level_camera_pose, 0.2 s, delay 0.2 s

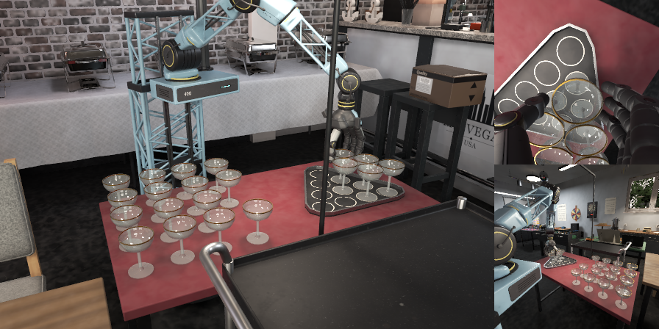R 357 572 1463, 0 100 0, 77 0 64, 102, tips 0 -63 176, 30 52 178, 0 63 179, -30 53 178. Base. Camera 689, 0 39 92, 100 1 0
R589643616500600500577500564102t500500500i500500500m500500500r500500500 B500500500

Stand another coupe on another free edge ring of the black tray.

R589640616500600500577500564103t500499500i500502499r500501500
